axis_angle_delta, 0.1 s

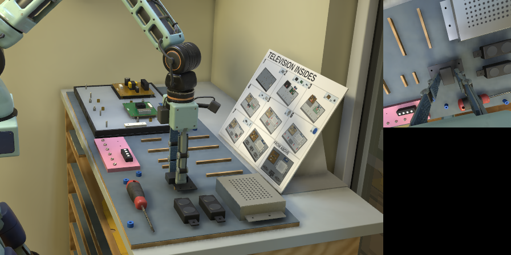R 460 -238 51, 0 0 -100, -1 -100 0, 45. Base. Camera 53 -1458 644, 32 88 -35, 95 -32 4

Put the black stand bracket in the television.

position: 0.0 0.1 -0.3; rotation: -0.69 -0.72 -0.02 0.1
base: 0.0 0.0 0.0
